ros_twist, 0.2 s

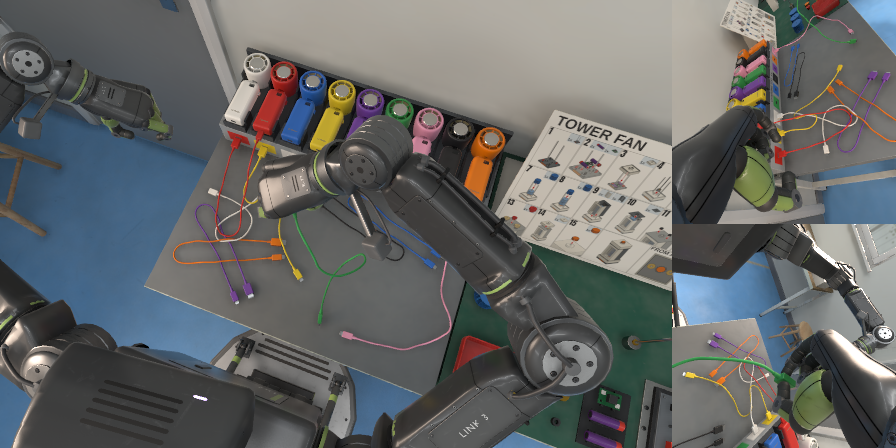R 366 9 331, 22 15 -96, -57 82 0, 0, tips 17 36 106, 18 56 109, 7 45 63, -10 43 56, -22 42 51. L 431 337 222, 0 -1 -100, -28 96 -1, 26, tips 16 -19 106, 16 -75 107, 6 -44 74, -10 -40 66, -21 -39 59. Base. Camera 167 -133 951, 30 10 -95, 35 -94 1

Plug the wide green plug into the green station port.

right_twist: {linear: {x: -0.084, y: -0.045, z: 0.213}, angular: {x: 0.06, y: -0.02, z: 0.20}}
right_gripper: {position: 0.000}
right_thumb: {thumb_x: 0.000, thumb_y: 0.000, thumb_z: 0.000}
right_index: {index_x: 0.000, index_y: 0.000, index_z: 0.000}
right_middle: {middle_x: 0.000, middle_y: 0.000, middle_z: 0.000}
right_ring: {ring_x: 0.000, ring_y: 0.000, ring_z: 0.000}
right_little: {little_x: 0.000, little_y: 0.000, little_z: 0.000}
left_twist: {linear: {x: 0.000, y: 0.000, z: 0.000}, angular: {x: 0.00, y: 0.00, z: 0.00}}
left_gripper: {position: 0.026}
left_thumb: {thumb_x: 0.000, thumb_y: 0.000, thumb_z: 0.000}
left_index: {index_x: 0.000, index_y: 0.000, index_z: 0.000}
left_middle: {middle_x: 0.000, middle_y: 0.000, middle_z: 0.000}
left_ring: {ring_x: 0.000, ring_y: 0.000, ring_z: 0.000}
left_little: {little_x: 0.000, little_y: 0.000, little_z: 0.000}
cmd_vel: {linear: {x: 0.000, y: 0.000}, angular: {z: 0.00}}
